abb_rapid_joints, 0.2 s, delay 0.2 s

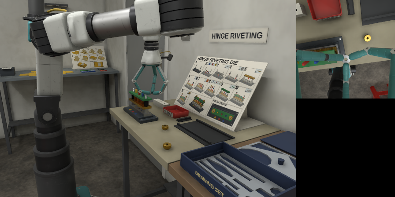R joints 107 52 -98 122 -84 86 18, 410 -138 111, 3 3 -100, -62 -79 -4, 14, tips 0 -11 167, 13 7 168, -12 8 168. Torso joints 280. Base. Camera 28 -931 356, 40 88 -27, 91 -42 0
MoveAbsJ [107.1,52.0,-97.6,122.1,-84.3,85.8,17.6], vmax, fine, tool0;
g_MoveTo 14.3;
Set_thumb [0.0,-11.2,167.1];
Set_index [13.2,7.2,167.7];
Set_middle [-12.0,8.0,168.0];
Set_torso [280.3];
Set_base [0.0,0.0,0.0];

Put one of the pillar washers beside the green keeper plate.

MoveAbsJ [106.2,44.5,-97.1,121.4,-84.4,84.7,19.8], vmax, fine, tool0;
g_MoveTo 0.0;
Set_thumb [0.0,-7.8,164.9];
Set_index [6.5,4.9,164.7];
Set_middle [-6.1,5.5,165.4];
Set_torso [281.8];
Set_base [0.0,0.1,0.0];
